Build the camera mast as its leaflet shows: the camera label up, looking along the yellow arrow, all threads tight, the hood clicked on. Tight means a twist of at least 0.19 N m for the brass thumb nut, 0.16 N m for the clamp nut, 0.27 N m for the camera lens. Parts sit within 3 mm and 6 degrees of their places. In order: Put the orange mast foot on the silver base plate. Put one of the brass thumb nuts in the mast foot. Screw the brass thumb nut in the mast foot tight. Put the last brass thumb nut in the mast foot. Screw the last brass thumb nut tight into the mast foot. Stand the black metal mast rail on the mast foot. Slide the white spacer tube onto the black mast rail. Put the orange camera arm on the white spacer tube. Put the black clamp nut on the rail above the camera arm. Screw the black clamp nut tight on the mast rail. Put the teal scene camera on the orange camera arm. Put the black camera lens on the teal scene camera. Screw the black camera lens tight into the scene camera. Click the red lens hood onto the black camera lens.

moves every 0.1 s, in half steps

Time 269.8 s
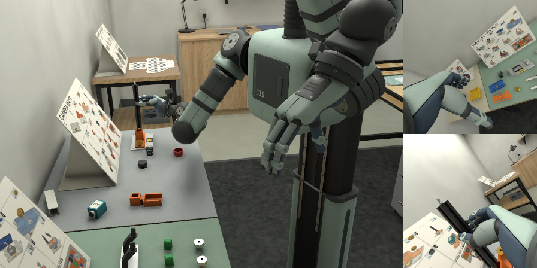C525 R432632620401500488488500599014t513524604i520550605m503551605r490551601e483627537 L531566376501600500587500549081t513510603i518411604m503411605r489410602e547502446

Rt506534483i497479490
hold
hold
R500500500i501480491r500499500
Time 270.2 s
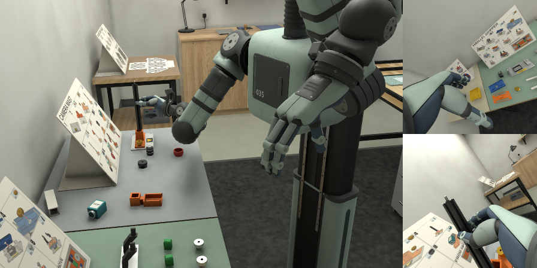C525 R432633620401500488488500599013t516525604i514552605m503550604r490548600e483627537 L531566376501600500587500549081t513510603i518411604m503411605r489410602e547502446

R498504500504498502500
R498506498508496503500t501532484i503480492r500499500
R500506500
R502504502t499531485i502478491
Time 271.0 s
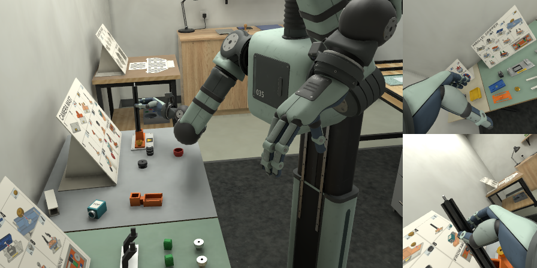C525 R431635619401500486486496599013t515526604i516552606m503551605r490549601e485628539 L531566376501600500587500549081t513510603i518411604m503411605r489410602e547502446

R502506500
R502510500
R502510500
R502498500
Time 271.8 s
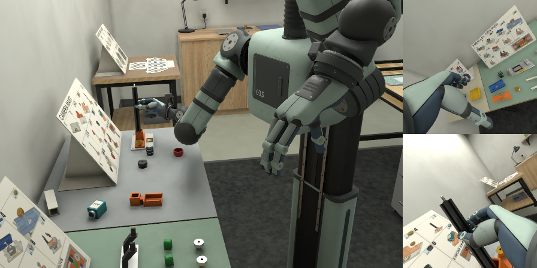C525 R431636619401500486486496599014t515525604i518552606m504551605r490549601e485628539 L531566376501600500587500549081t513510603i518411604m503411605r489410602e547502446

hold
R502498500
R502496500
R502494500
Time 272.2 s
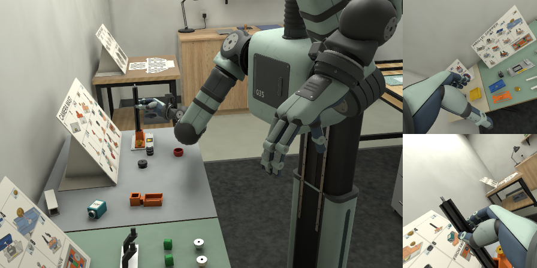C525 R431635619401500486486496599014t514525604i518552606m504551605r490550601e485628539 L531566376501600500587500549081t513510603i518411604m503411605r489410602e547502446

R502494500
R502494500t499532485r501495498
hold
hold
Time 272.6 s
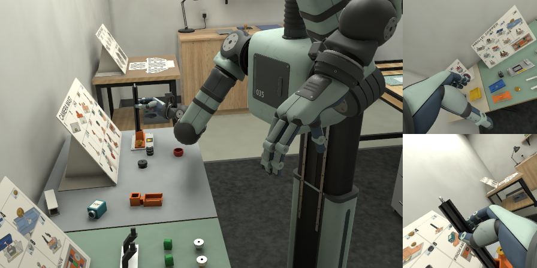C525 R431635619401500486486496599014t513525604i518551605m504551605r490550601e484628538 L531566376501600500587500549081t513510603i518411604m503411605r489410602e547502446

R502498502
hold
hold
hold
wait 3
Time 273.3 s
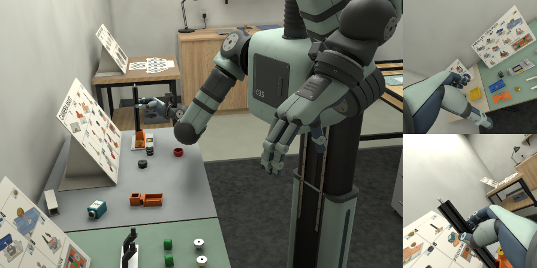C525 R431635619401500486486496599014t512524604i518551605m504551605r490550601e484628539 L531566376501600500587500549081t513510603i518411604m503411605r489410602e547502446

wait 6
Rt502533485
R504500500502502498500
R504502498501504494500
R504502498
R502502500
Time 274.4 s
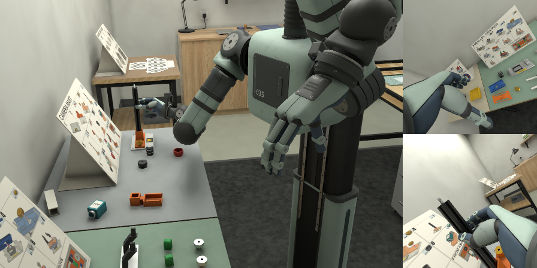C525 R431635619401502488488495599014t512524604i518551605m504551605r490550601e484627537 L531566376501600500587500549081t513510603i518411604m503411605r489410602e547502446

R502504502
R504504502
R504502500
R502502500
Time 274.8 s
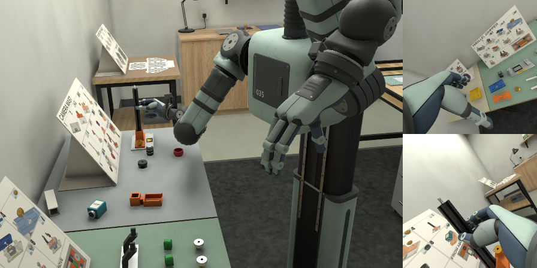C525 R431636619401502488488496599014t512524604i518551605m504551605r490550601e484628537 L531566376501600500587500549081t513510603i518411604m503411605r489410602e547502446

R502506500
R502508500
R502510500
R502508500
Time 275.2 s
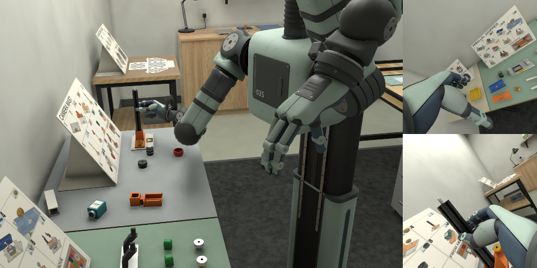C525 R431638619401503488488496599014t512524604i518551605m504551605r490550601e485628538 L531566376501600500587500549081t513510603i518411604m503411605r489410602e547502446

hold
hold
hold
Rt503533484i499480491m500491496r500494497
hold
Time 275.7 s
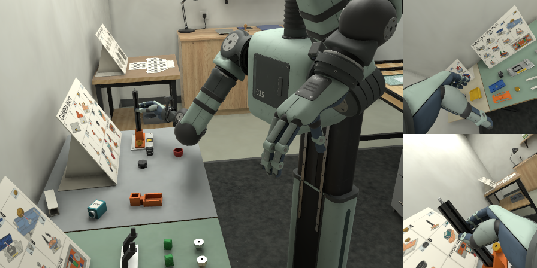C525 R431639619401502488488495599014t512524604i516551605m504551605r490550601e485628538 L531566376501600500587500549081t513510603i518411604m503411605r489410602e547502446

hold
Ri502482493
hold
hold
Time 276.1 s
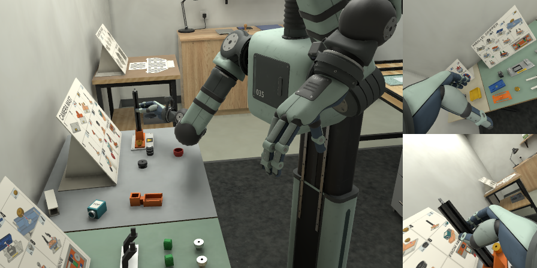C525 R431639619401502488488495599014t512525604i517551605m503551605r490550601e485628538 L531566376501600500587500549081t513510603i518411604m503411605r489410602e547502446

Ri500480491
R504504500
R504508500
R502510500i495478488
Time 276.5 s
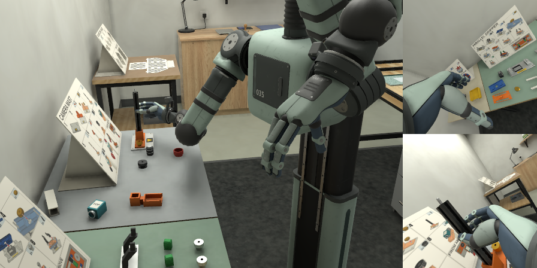C525 R431640619401502488488496599014t513523605i523550605m504550605r490550601e486628538 L531566376501600500587500549081t513510603i518411604m503411605r489410602e547502446

R502510500t503534484i493477488m501492497r501495498
R502510502
R502512500t505534484i499481491
R502510500
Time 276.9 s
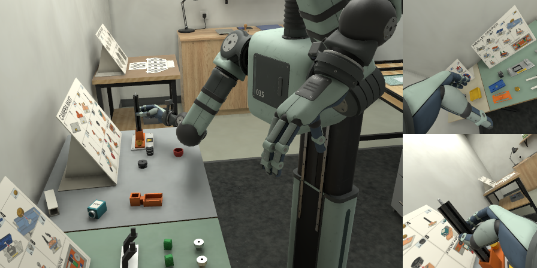C525 R431643619401502488488495599014t511524604i514550605m505551605r490550601e486629538 L531566376501600500587500549081t513510603i518411604m503411605r489410602e547502446

R502510500i500482492m499493496
R502510500500502500500t506534484i503485494
R502510500
R502508498
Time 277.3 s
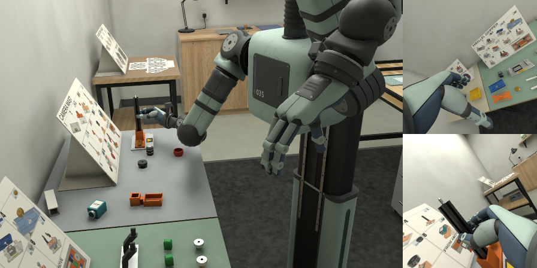C525 R431646619401503489489495599014t511524604i514551605m503551605r490550601e487630539 L531566376501600500587500549081t513510603i518411604m503411605r489410602e547502446

R504508500i502483493m501491496
R504512500
R502514500
R502516500
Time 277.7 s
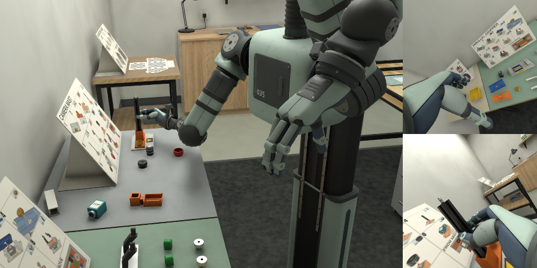C525 R431646619401502489489494599014t514525604i515551605m505551605r490550601e488630539 L532566376501600500587500549081t513510603i518411604m503411605r489410602e547502446

R502516500
Rt502532485i501482493m499491497
R500500502500500500500
R500500502498500498500
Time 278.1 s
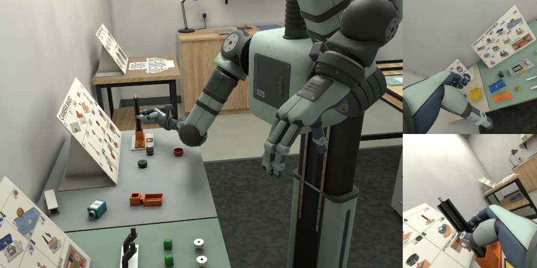C525 R431646619401502489489493599014t515525604i513551605m503551605r490550601e488630539 L532566376501600500587500549081t513510603i518411604m503411605r489410602e547502446

hold
Rt500532485m501490496
hold
hold
R502500502500500500500
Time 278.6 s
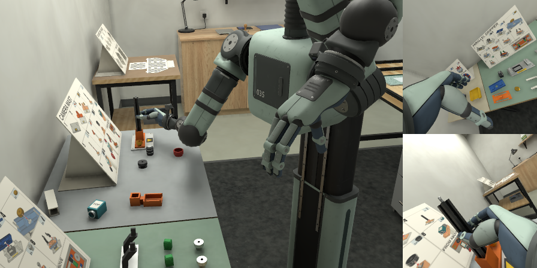C525 R431646619401502489489494599014t514525604i513551605m504551605r490550601e488630539 L531566376501600500587500549081t513510603i518411604m503411605r489410602e547502446

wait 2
Rt499532485
R502500500
R502498500500500500500
hold
Rt499531485i503481492
hold
R502500502t498522492i503486495m500494497r500497499
Rt500505499i501497500m500498500r500499500
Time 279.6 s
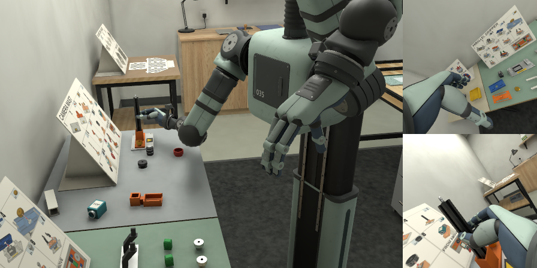C525 R431646619401502489489493599014t513524604i513551605m504551605r490550601e488630539 L531566376501600500587500549081t513510603i518411604m503411605r489410602e547502446

Rt500499500i500501500m500501500r500501500
hold
Ri499501500m500501500r500501500
Rt500500499i499501500m500501500r500502500
Rt500497500i499504500m501504500r500504500
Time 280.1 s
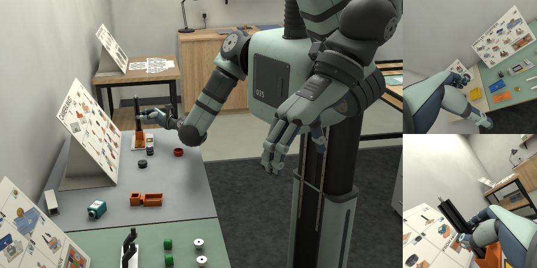C525 R431646620401502489489494599018t514522605i513553606m504553606r490552601e488630539 L531566376501600500587500549081t513510603i518411604m503411605r489410602e547502446

Rt499494500i501507500m500507500r500508501
Rt499493500i502508500m500508500r500510501
Rt499496500i503506500r500507501
Rt499499500
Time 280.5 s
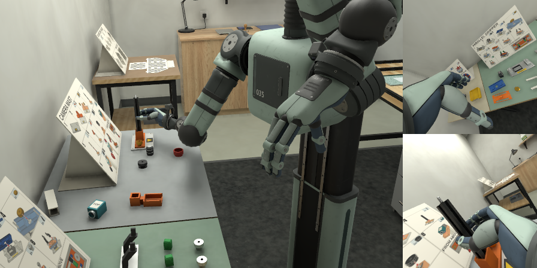C525 R431646620401502489489494599032t513516604i515560605m504561606r490561602e488630539 L531566376501600500587500549081t513510603i518411604m503411605r489410602e547502446

Ri503501500r499501500
hold
hold
R527486487496502500500t500499500i500502500m500502500r500502500
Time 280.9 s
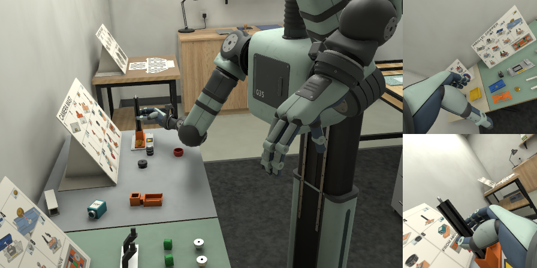C525 R431646620401502489489494599033t513516605i518561605m504562606r489562602e488630539 L531566376501600500587500549081t513510603i518411604m503411605r489410602e547502446

R552474476492508503500t500497500i500504500m500504500r500504500e509496455
R557460467483522512500i500504500e491474425
R546450466474536521500t500497500
R523454471469544524500
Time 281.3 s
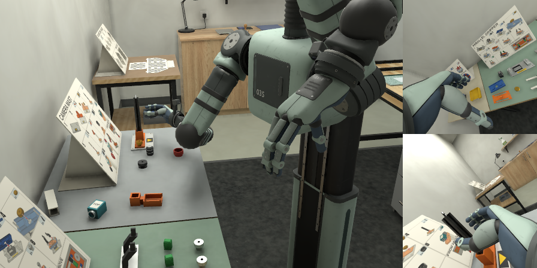C525 R442638614400494505505506600039t513514605i518565605m503565606r489566602e485624525 L532566376501600500587500549081t513510603i518411604m503411605r489410602e547502446

R500464480467546524500
R488472481467546524500
R483476478467548524500
R482478468467548526500
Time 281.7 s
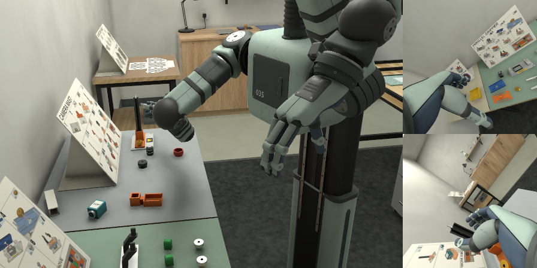C525 R440631610411482542534533588040t512513605i518566605m503566606r489566602e472599511 L531566376501600500587499549081t513510603i518411604m503411605r489410602e547502446

R483482456465546524500
R484486446465544524500
R481486438465546524500
R482490432465546524500
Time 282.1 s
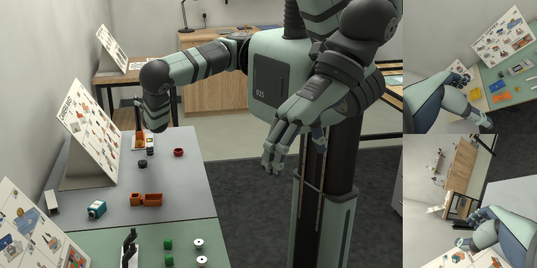C525 R437628600434484574552561560040t512513605i518566605m503566606r489566602e467571506 L531566376501600500587500549081t513510603i518411604m503411605r489410602e547502446

R484492429465544524500
R483494427465544524500
R483494427465544524500
R483496425465546524500
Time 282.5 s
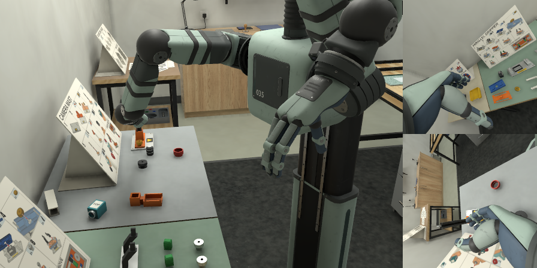C525 R434627584465498593553582522040t512513605i518566605m503566606r489566602e467552509 L531566376501600500587500549081t513510603i518411604m503411605r489410602e547502446

R485496423465546524500
R485498423465544524500
R485498423465544524500
R485498423465544524500
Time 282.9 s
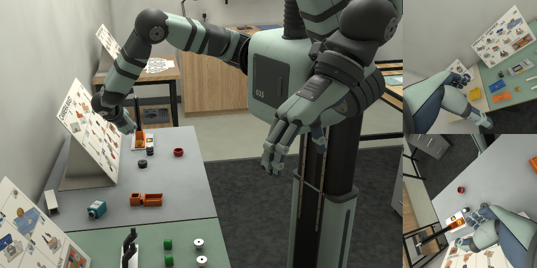C525 R432628566496520598538591483040t513513605i518566605m503566606r489566602e466541517 L531566376501600500587500549081t513510603i518411604m503411605r489410602e547502446

R483500423465544524500
R481502424465544524500
R477504424465542526500
R473506425465542526500
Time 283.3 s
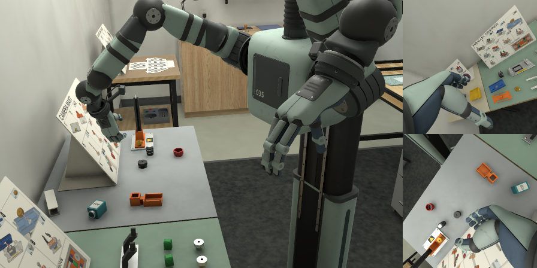C525 R428629548520547586509586451040t513513605i518566605m503566606r489566602e464535529 L531566376501600500587500549081t513510603i518411604m503411605r489410602e547502446

R469508425465542526500
R465512426465542528500
R459516426465542530500
R451520429465542530500
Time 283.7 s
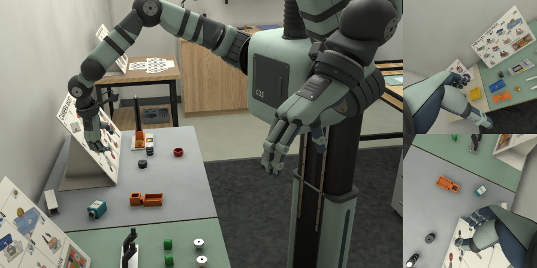C525 R420633531532572561473569432040t512513605i518566605m504566606r489566602e461536541 L531566376501600500587500549081t513510603i518411604m503411605r489410602e547502446

R442526432466542532500
R432532439468542534500
R423538445470542534500
R416546450470540536500
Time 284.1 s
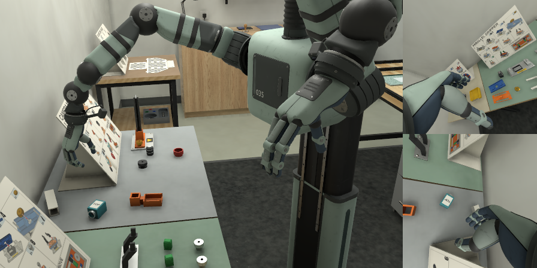C525 R405640516527591531438541433040t512513605i518566605m504566606r489566602e457544547 L531566376501600500587500549081t513510603i518411604m503411605r489410602e547502446

R410554454472540538500
R412558458474540535500
R419562459476536533500
R442560469481526526500
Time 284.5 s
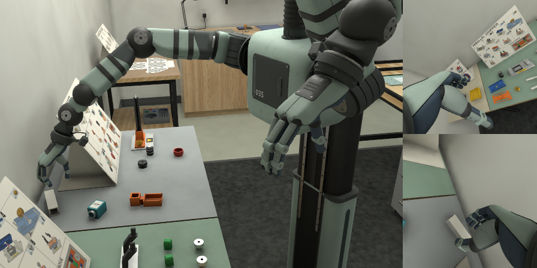C525 R385653505508599507414510451040t512513605i518566605m504566606r489566602e453561544 L531566376501600500587500549081t513510603i518411604m503411605r489410602e547502446

R465554480488516518500
R487538489495508509500
R500524498
R504514500
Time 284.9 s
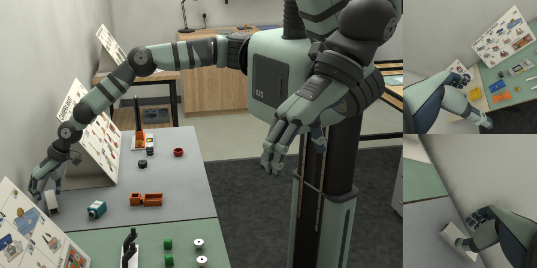C525 R379661502501600501409501458040t512513605i518566605m504566606r489566602e454572540 L531566376501600500587500549081t513510603i518411604m503411605r489410602e547502446

R504510502
R504506502
R504504500
R504502500
